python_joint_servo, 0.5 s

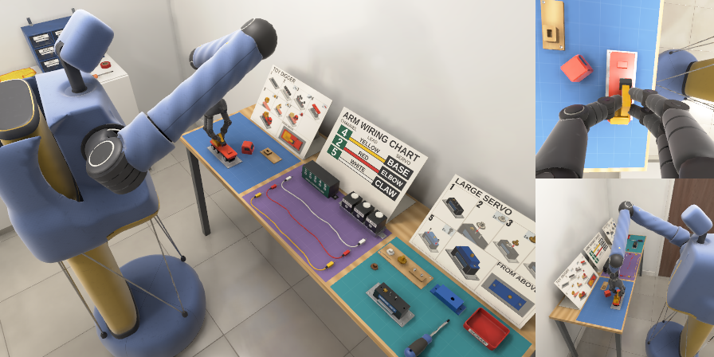R joints 116 -4 -112 111 -68 22 14, 540 156 111, -3 -19 -98, -99 -13 6, 6, tips 0 -13 175, 15 15 178, -15 15 178. Torso joints 607. Base. Camera 48 -1158 1154, 36 63 -69, 87 -50 0
arm.servo_j([2.030, -0.076, -1.961, 1.943, -1.193, 0.381, 0.246])
arm.gripper.move(0.006)
arm.move_thumb(0.000, -0.013, 0.175)
arm.move_index(0.015, 0.015, 0.178)
arm.move_middle(-0.015, 0.015, 0.178)
torso.move(0.607)
base.move(0.000, 0.000, 0.000)

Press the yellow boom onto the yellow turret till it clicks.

arm.servo_j([2.023, -0.078, -1.966, 1.942, -1.189, 0.373, 0.247])
arm.gripper.move(0.000)
arm.move_thumb(0.000, 0.009, 0.164)
arm.move_index(0.015, -0.004, 0.170)
arm.move_middle(-0.015, -0.004, 0.170)
